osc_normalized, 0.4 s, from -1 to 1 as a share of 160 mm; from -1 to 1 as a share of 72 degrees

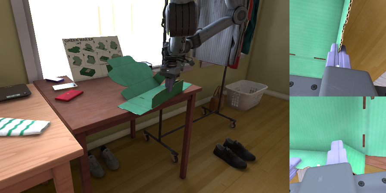R 163 -61 62, 10 30 -95, -1 -95 -31, 0. L 123 65 63, 1 0 -100, -100 6 -1, 3. Base. Camera -309 948 429, 51 -77 -39, -83 -55 1

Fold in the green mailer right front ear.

[0.247, -0.062, 0.308, -0.143, -0.070, 0.492, 0.21, 0.000, 0.000, 0.000, 0.000, 0.000, 0.000, 1.00, 0.000, 0.000, 0.000]
